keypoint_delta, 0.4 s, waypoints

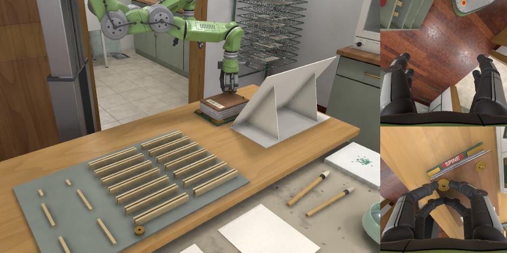R 180 568 1361, 0 100 0, 22 0 -98, 17, tips 18 -16 145, 18 17 145, -18 5 141, -18 -5 141. L -3 482 1804, 0 100 -1, -96 0 29, 126, tips 19 74 147, 18 -74 147, -18 -74 147, -18 74 147. Base. Camera 651, 1 49 87, 100 -2 0

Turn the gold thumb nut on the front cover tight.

R501501509516499488483499514t500500500i500500501m500501500r500499500 L500500500t500499500i500500500m500501500r500500500 B500500500
